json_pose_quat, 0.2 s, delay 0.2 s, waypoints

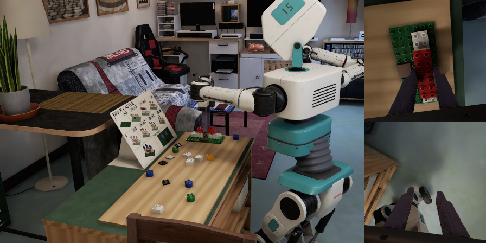R 280 -370 194, 0 0 -100, -63 -78 0, 44. L 561 76 68, 0 0 -100, 52 -86 0, 30. Base. Camera -897 1406 803, 74 -59 -33, -64 -77 -4
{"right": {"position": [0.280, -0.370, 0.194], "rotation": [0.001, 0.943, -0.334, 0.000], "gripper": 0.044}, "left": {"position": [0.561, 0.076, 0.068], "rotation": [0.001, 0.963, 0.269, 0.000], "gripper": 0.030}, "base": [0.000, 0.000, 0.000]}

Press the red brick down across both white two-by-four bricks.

{"right": {"position": [0.280, -0.370, 0.195], "rotation": [-0.001, 0.944, -0.329, 0.000]}, "left": {"position": [0.562, 0.077, 0.061], "rotation": [0.001, 0.962, 0.272, 0.001], "gripper": 0.000}, "base": [0.000, 0.000, -0.001]}
